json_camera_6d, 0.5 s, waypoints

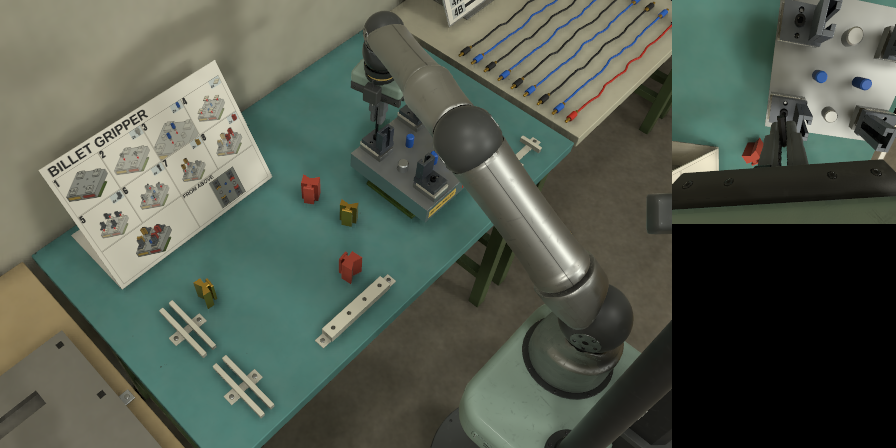R 89 -228 1443, 0 56 83, 86 42 -29, 6. Base. Camera 1251, 0 -57 -82
{"arm": {"position": [0.089, -0.228, 1.443], "rotation": [0.509, -0.713, 0.482, 0.861, 0.421, -0.286], "gripper": 0.006}, "base": [0.000, 0.000, 0.000]}

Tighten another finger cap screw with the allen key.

{"arm": {"position": [0.089, -0.226, 1.444], "rotation": [0.990, 0.112, -0.087, -0.141, 0.813, -0.565], "gripper": 0.000}, "base": [0.000, 0.000, 0.000]}
